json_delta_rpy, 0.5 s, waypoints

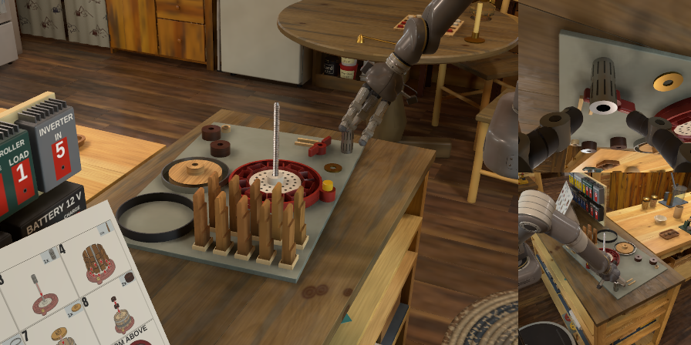R 526 -201 104, 53 19 -83, -28 96 4, 46, tips 0 -35 176, 30 125 157, 0 34 178, -30 123 158. Base. Camera 78 1393 806, 36 -81 -46, -91 -41 1

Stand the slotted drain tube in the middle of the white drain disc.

{"arm": {"position": {"x": 0.4, "y": -0.4, "z": -27.7}, "grip": 0.14, "thumb": {"thumb_x": 0.0, "thumb_y": 12.8, "thumb_z": 0.0}, "index": {"index_x": 0.0, "index_y": 0.1, "index_z": -0.1}, "middle": {"middle_x": 0.0, "middle_y": -14.5, "middle_z": 0.0}, "ring": {"ring_x": 0.0, "ring_y": 1.7, "ring_z": -1.2}}}
